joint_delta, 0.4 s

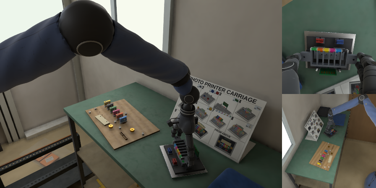R joints 48 133 -102 82 -48 33 65, -123 -1059 78, 0 1 -100, 96 -28 0, 152, tips 0 -94 175, 15 93 177, -15 93 177. Torso joints 627. Base. Camera -691 -567 736, 79 -39 -47, -45 -89 -1

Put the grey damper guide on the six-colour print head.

R505501497507505484505497t500517506i500486505m500486505 B500500500
